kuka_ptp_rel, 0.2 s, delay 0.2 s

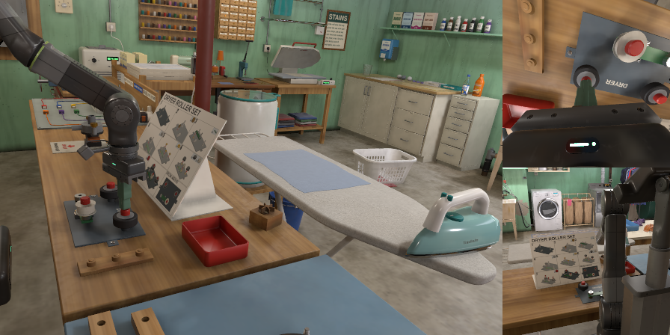R joints 13 21 100 0 58 -32, 428 -151 76, 0 0 -100, -33 94 0, 0. Torso joints 382. Base. Camera 243 -1029 501, 49 81 -34, 87 -49 9

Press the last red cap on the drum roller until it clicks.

PTP_REL {A1 0.02, A2 0.71, A3 0.39, A4 0.00, A5 -1.09, A6 -0.02}
GRIP(0.2)
